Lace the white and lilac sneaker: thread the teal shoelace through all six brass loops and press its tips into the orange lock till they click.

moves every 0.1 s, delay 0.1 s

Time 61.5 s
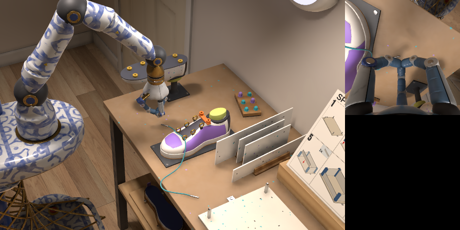C540 R491811621500600500459500591000t500489632i506502633m493501633e429698608

Ri498499497
hold
hold
R503501500500510500500t500501500m502499498
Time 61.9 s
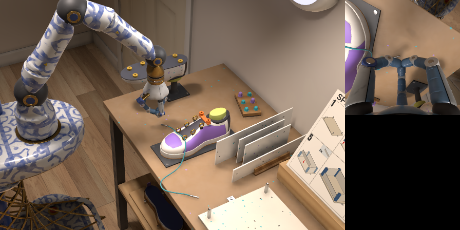C540 R491811621500600500459500591000t500489632i507502633m494501632e429698608

R508503501500520500500t500499500i500500499m500501499
R512506501500530500500t500496501i506503500m493504500
R515509502500537500500t500493501i511506500m489507500
R516510502500541499500i510506501m489507501
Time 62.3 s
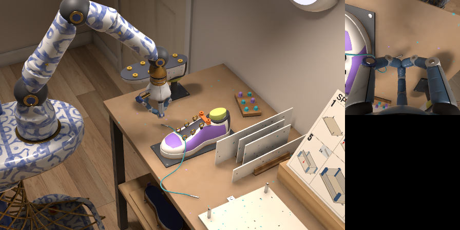C540 R494813622499600500484500599003t500488632i508503632m493502632e431699610

R517509502500541499500m493505501
R514508502500536499500i502502500
R511507501501528500500m500501500
R506504500501516500500
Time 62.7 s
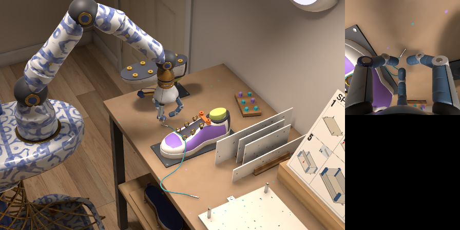C540 R501817623500600500540501592022t500482632i517508633m482509633e437704615

R503501500m501500500
Ri499500500
Rm501500500
Rm501500500
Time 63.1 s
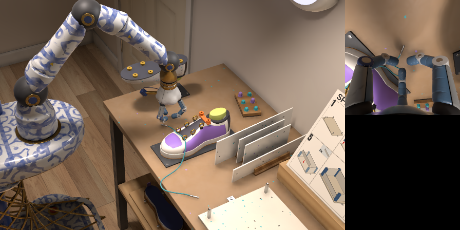C540 R502818623500600500552500585021t500482632i516509632m483509633e438705616

Rm501500500
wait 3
R500508499
R500516498
R501520498
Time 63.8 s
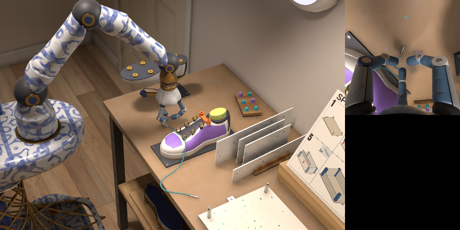C540 R502820623500600500552500585020t500482632i516509632m484509633e439706616

R501519499499500499500
R500516499
R500513499
R500509499
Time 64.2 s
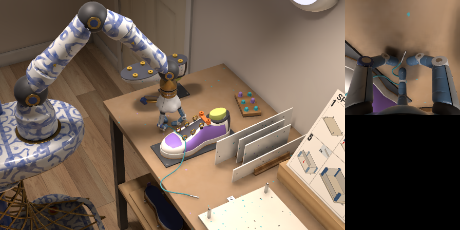C540 R503827622500600499552500585020t500482632i516509632m484509633e442709617

R500507500
hold
Ri500501501
hold
Rt500499501
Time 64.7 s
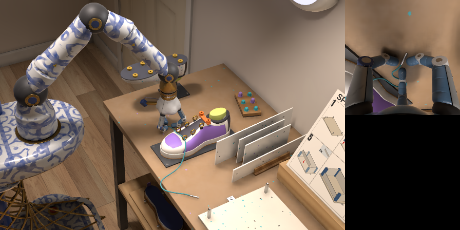C540 R503829622501600500552500585020t500482632i516508632m484509632e443710617

hold
R500502500t500499502i500502502
R499500500500501501500m500501501
R499501500
R500502501500501500500
R500503501t500502501i498499501m502499501
Rt500505500i496498500m504498500
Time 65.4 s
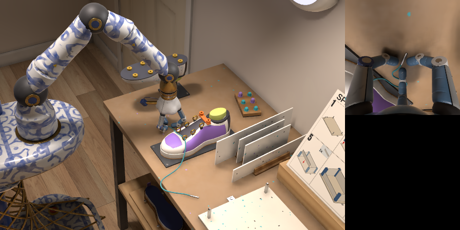C540 R502829622500600500553500585020t500482633i515509632m484509633e443710617

Rm504497500
Rt500504500i496498500m504497500
Rt500504500i496498500m504498500
Rm504498501
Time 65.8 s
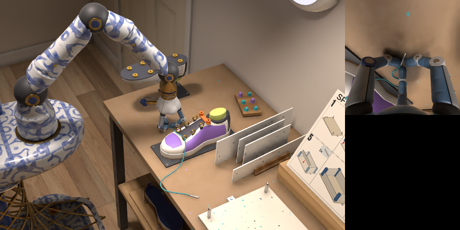C540 R502829622500600500553500585010t500488632i512507632m488507632e443710617

Rt500504501i497498501m504498501
Rt500498501i501500501
Rm504497500
Rm505497500
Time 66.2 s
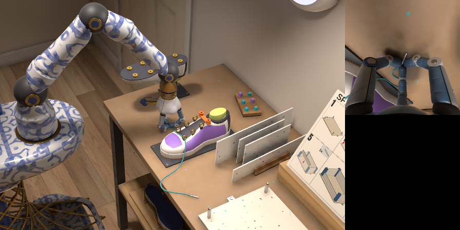C540 R503829622500600500553500585005t500490633i509506633m491505633e443710617

hold
Rm504498500
Rm504498500
Rm504497500
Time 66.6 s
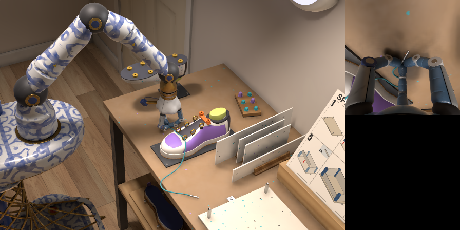C540 R503829622500600500553500585003t500488632i510506632m495503632e443710617

Rm504497500
Rt500502499i497499499m502499498
Rt500506497i493496495m506496494
Rt500509495i489494492m510494491
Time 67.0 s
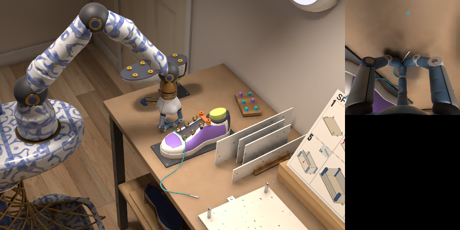C540 R503829622500600500553500585002t500488632i510505632m497502633e443710617

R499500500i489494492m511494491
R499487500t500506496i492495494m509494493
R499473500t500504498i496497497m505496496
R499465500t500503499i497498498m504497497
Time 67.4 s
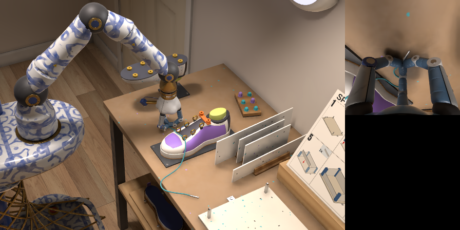C540 R502827622500600500553500585000t500489632i508505631m497503632e442709617

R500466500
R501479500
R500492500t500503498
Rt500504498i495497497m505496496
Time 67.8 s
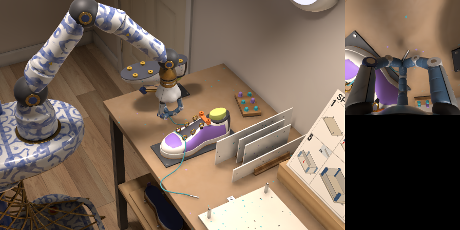C540 R502814622501600500553500585001t500489632i509505632m497503632e436704615

R500500500
R499498498500501500500
R492491491500506500500t500503498i496498497
R483481482500512500500
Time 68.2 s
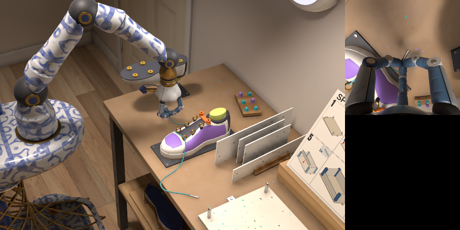C540 R502814622500600500553500585001t500489633i509505632m497503633e436704615

R479473475500518499500
R480471470500521497500t500504498i495497497
R490475469500523492500t500505497m506496495
R502481468499524488500i494496496m507495495
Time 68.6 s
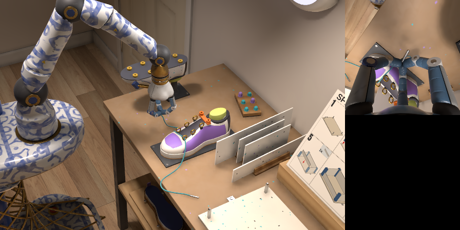C540 R495804612503600500571498570001t500489633i509505632m497503633e425696611

R516488470499524483500t500503498i496498497m505496496
R525495472500523480500
R527501473500519479500
R525504475500516479500
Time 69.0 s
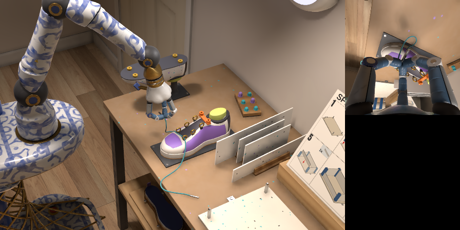C540 R501799600525597496588480542000t500489633i509505632m497503633e418693608

R520507477501512481500t500504498i495497497m506496496
R515509479500508483500t500505497i494497496m506496495
R511511482500505487500t500504497i495497497m505496496
R509511488500504490500
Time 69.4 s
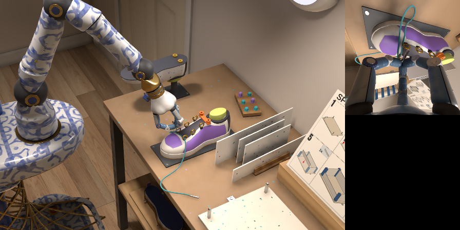C540 R511801590548587491586456525000t500489633i509505632m497502633e420693607

R507511492500503493500t500505497i494497496m506496495
R504510497i493496495m507495494
R502506499t500504497i495498497m505497496
hold
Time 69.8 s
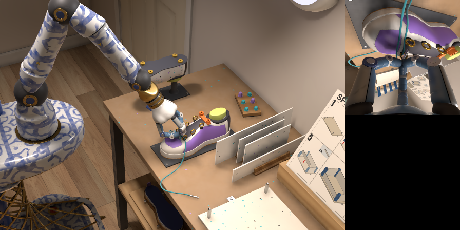C540 R514806586556582489582447521000t500489633i509505632m497502633e424695604

hold
hold
hold
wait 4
R501501502500497500500
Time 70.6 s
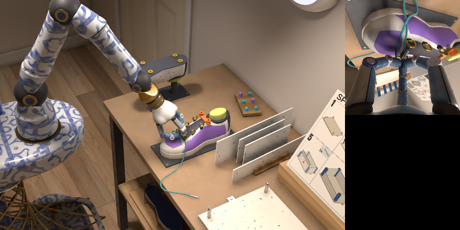C540 R514806586556582489582447522000t500489633i509505632m497502633e424695603

R502502503500495501500
R502503503500494502500
R502503504500494502500
R501502504501496502500
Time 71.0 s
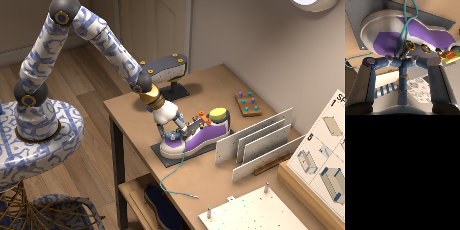C540 R515807587555583492581448526000t500489633i509505632m497502633e425695601

R500502503502497502500
R500502503503497503500
R501501504503497503500m505496496
R501501504503496503500t500504498
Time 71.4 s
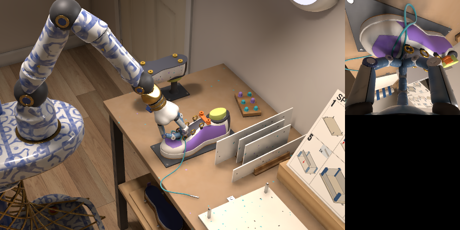C540 R515808589553585496582450530000t500489633i509505632m497502633e425696597

R500501504503496502500
hold
R500499501501499500500
hold
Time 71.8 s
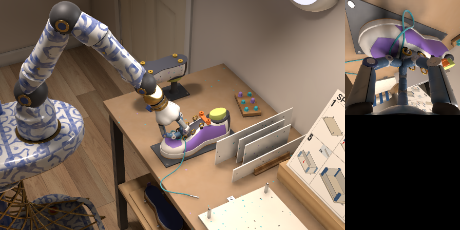C540 R515809591550586502582452531000t500489633i509505632m497502633e426696593

hold
R501501502505498503500
R501502504510496506500
R501502504514495508500
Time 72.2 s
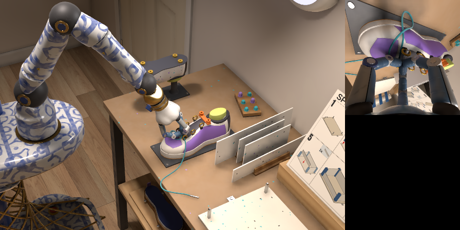C540 R515809591549587505582452531000t500489633i509505632m497502633e426697591

R500501506517494508500e507511471
R500501506517494508500t500504497i495497497e508512474
R501501506514495506500t500505497i494497496m506496495e508512477
R501501503508497503500i494496496
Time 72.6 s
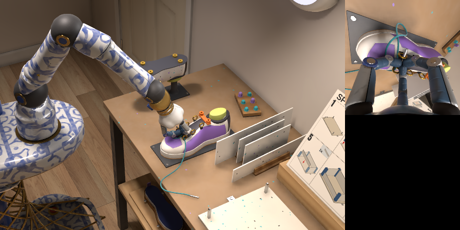C540 R515809594537589526585456528000t500489633i509505632m497502633e429701580

Rt500506496i493496495m507495494
Rt500504497i495498497m505496496
hold
hold
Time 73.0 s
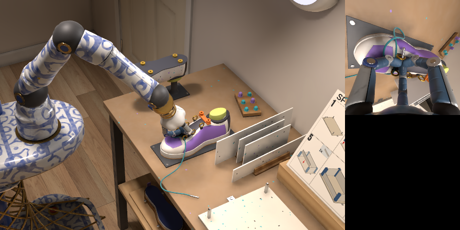C540 R515809595534588533586456527000t500489633i508504632m497502633e430703576

Rt500502498i497499498m502498497
Rt500499499i501501499m496502499
Rt500497499i503502500m491504499
Rt500497500i503503501m491505500
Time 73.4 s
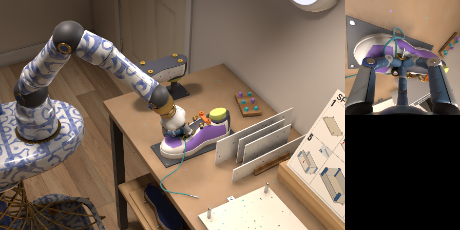C540 R515809595534588533586456527001t500489633i509504632m496502633e430703576

Ri503502501m494504501
R500499500500500501500
R499496499500501501500
R498493499500502501500
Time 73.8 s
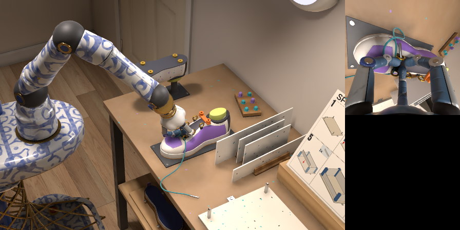C540 R515809595534588533586457527012t500486633i512507633m488507633e430703576

R497490499500507504500
R497489500500512507500
R497490502499519510500
R497491502499526513500
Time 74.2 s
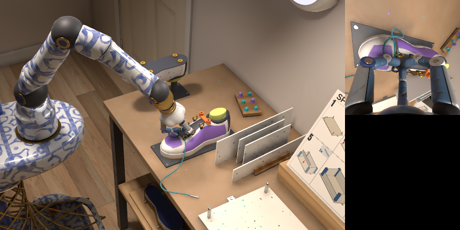C540 R514806595532590530590462518012t500486633i512507633m488507633e429700581

R497491503498531514500
R496491503497533514500
R496491503495533512500
R497493503495531511500
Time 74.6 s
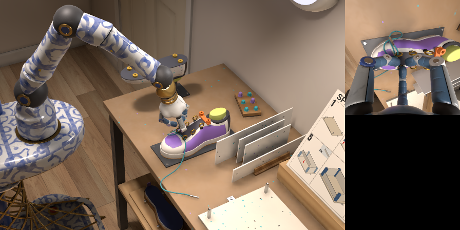C540 R512802595524596516596480480012t500486633i512507633m488507633e429698592

R498494503495527508500
R498495502496522506500
R499497501497513503500
hold
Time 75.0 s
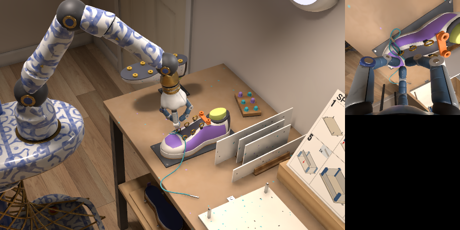C540 R511800596515599501583488445012t500486633i512507633m488507633e430698601

hold
hold
hold
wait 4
R498502504496505497500
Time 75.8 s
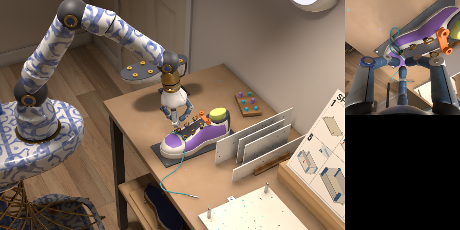C540 R511800596514599499581488442012t500486633i512507633m488507633e430698602

R495505508492510494500
R493507512488514490500
R493508513486516487500
R492509515485517484500
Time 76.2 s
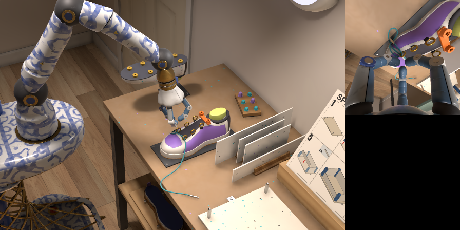C540 R509801598522597488571476434012t500486633i512507633m488507633e427697608

R491510517485517482500
R491511517486517482500
R493512516488515482500
R494513513490512484500
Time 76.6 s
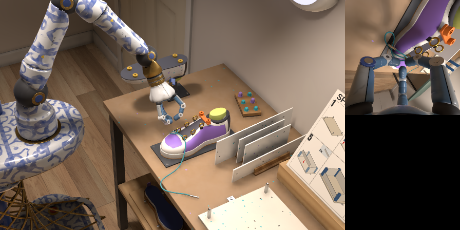C540 R506805603538585463545448427012t500486633i512507633m488507633e421698627

R495514510492509487500
R497517506494506491500
R499518503
R499517501
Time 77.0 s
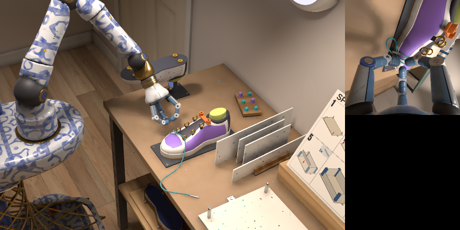C540 R504811607546572448524434429012t500486633i512507633m488507633e418709650

R499514500499500499500
R499508500
R500503500500500500500
hold
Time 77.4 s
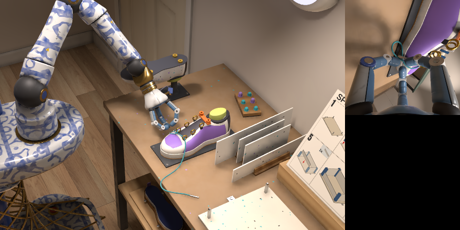C540 R504817607547570447522432430012t500486633i512507633m488507633e419715656

hold
hold
hold
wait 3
R502503498503501498500
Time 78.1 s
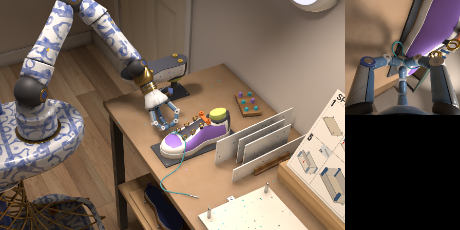C540 R504817607547571447522433430012t500486633i512507633m488507633e419715656

R504507496505502495500
R505510495506502495500
R504510496505501496500
R504508496504501497500
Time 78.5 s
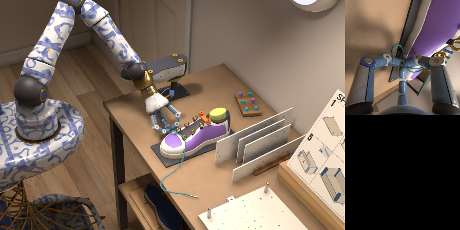C540 R505820606550572451517436425012t500486633i512507633m488507633e420717657

R503506498
hold
R501501500
R500500500
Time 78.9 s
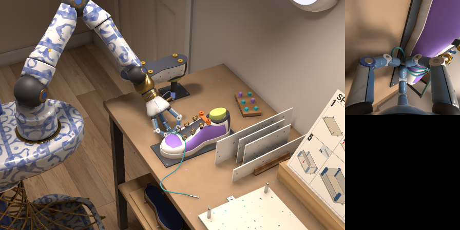C540 R507822605551572452515438423012t500486633i512507633m488507633e422720659

hold
hold
hold
hold
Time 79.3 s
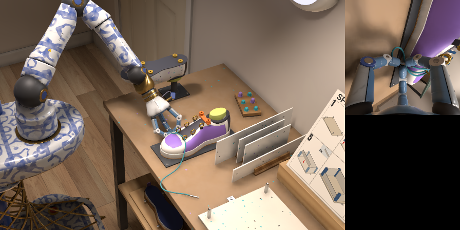C540 R507822605551572452515438423012t500486633i512507633m488507633e422720659

Rt500502500i498499500m502499500
Rt500505500i495497500m504497500
Rt500505500m504497500
Rt500505500i495497500m505497500
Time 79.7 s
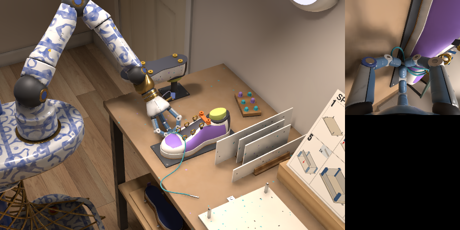C540 R507822605551572452515438423007t500489633i510506633m490506633e422720659

Rt500505500i499500499m501500499
Rt500505500
Rt500505500
Rt500505500
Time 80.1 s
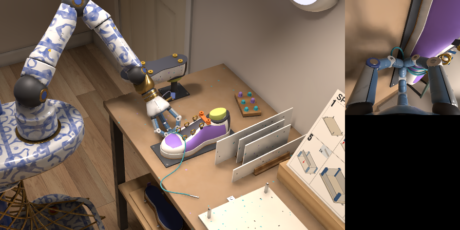C540 R507822605551572452515438423003t500494633i510505633m490506633e422720659

Rt500502499i498499499m502499499
Rt500503497i494496496m506496496
Rt500505496i491494494m509494494
Rt500507495i489493492m511493492
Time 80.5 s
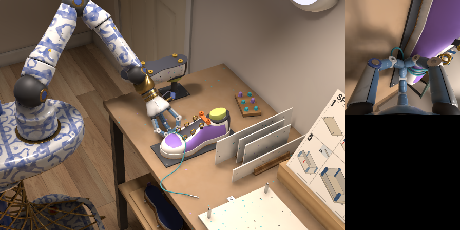C540 R507822605551572452515438423001t500496632i509505633m490506633e422720659

hold
hold
Rt500503497i491496494m509496494
Rt500496499i497499497m503499497
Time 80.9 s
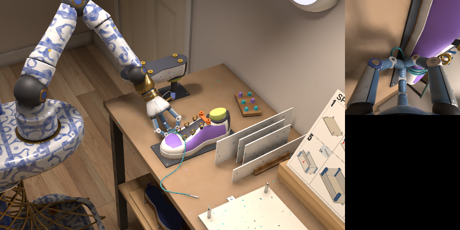C540 R507822605551572452515438423000t500497632i509505633m490505633e422720659

Rt500490501i502502499m498502499
Rt500490500i503503499m497503499
Ri504503500m497503500
Rt500497500i503502500
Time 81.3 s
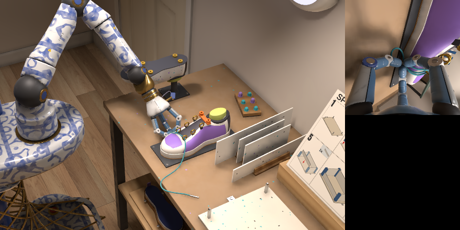C540 R507822605551572452515438423009t500488632i511506632m489506632e422720659

Ri501501500
hold
R499497500
R498494501
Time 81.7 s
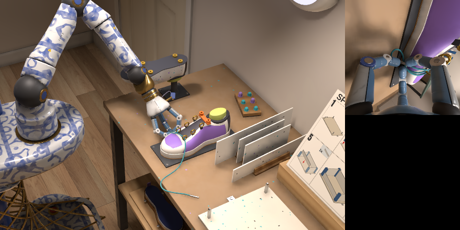C540 R507822605551572452515438423013t500486632i513508632m487507633e422720659

R497489501501499501500
R498485500503499502500
R498481498504498504500
R500480497505497505500
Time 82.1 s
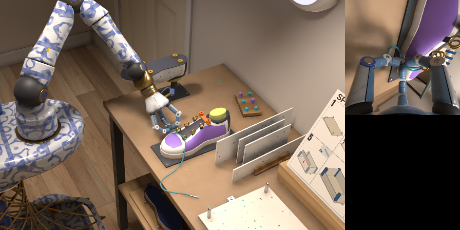C540 R506817605550574455517440422013t500486632i513508632m487507633e420714654

R500481496505497505500
R501483496505498504500
R501489498
hold
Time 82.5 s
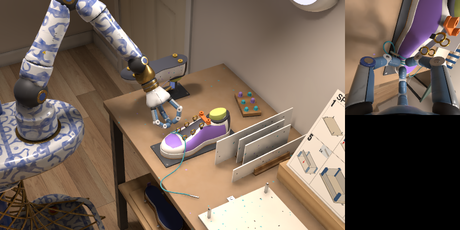C540 R506810604547580462524447419013t500486632i513508632m487507633e420703638

hold
hold
hold
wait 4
R504503499498499504500
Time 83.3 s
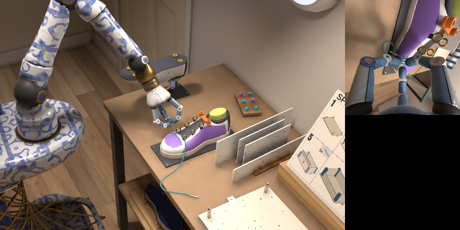C540 R506810604546580462524447419013t500486632i513508632m487507633e420702636

R508506499497499508500
R510508498497500508500
R508508497498500506500
R505508498
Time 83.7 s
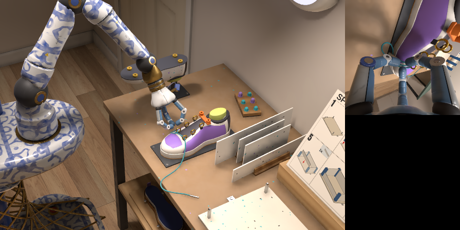C540 R509813604539582459529446421013t500486632i513508632m487507633e425703634

R503506497500500501500
R500503498
R498502498
R497502497
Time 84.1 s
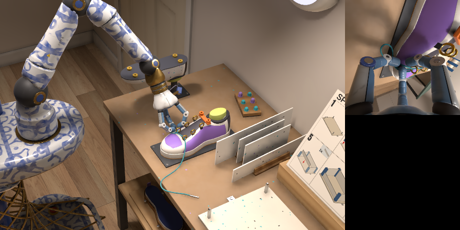C540 R509815603538583458530447421013t500486632i513508632m487507633e428705634

R497502497
R497502498
R498502498
hold
